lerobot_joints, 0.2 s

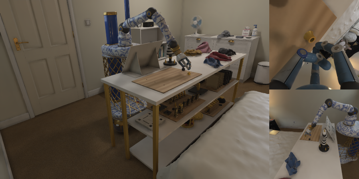R joints -12 63 5 86 54 -13 -46, 716 146 814, 63 3 -77, 77 3 63, 17, tips 0 28 99, 6 9 144, -6 9 145. Torso joints 583. Base. Camera 1457 -1092 1249, -70 59 -40, 66 75 -5
{"j1.pos": -12.3, "j2.pos": 62.8, "j3.pos": 4.6, "j4.pos": 85.8, "j5.pos": 53.9, "j6.pos": -13.0, "j7.pos": -46.4, "grip.pos": 12, "thumb_x.pos": 0.0, "thumb_y.pos": 27.7, "thumb_z.pos": 98.9, "index_x.pos": 6.0, "index_y.pos": 8.5, "index_z.pos": 144.4, "middle_x.pos": -6.2, "middle_y.pos": 9.5, "middle_z.pos": 144.8, "t1.pos": 583.2, "forward.pos": 0.0, "left.pos": 0.0, "turn_left.pos": 0.0}

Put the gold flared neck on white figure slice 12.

{"j1.pos": -13.2, "j2.pos": 62.7, "j3.pos": 3.7, "j4.pos": 85.7, "j5.pos": 55.2, "j6.pos": -12.8, "j7.pos": -46.5, "grip.pos": 17, "thumb_x.pos": 0.0, "thumb_y.pos": 27.7, "thumb_z.pos": 99.9, "index_x.pos": 14.0, "index_y.pos": 8.5, "index_z.pos": 144.4, "middle_x.pos": -14.2, "middle_y.pos": 8.5, "middle_z.pos": 144.8, "t1.pos": 583.2, "forward.pos": 0.0, "left.pos": 0.0, "turn_left.pos": 0.0}
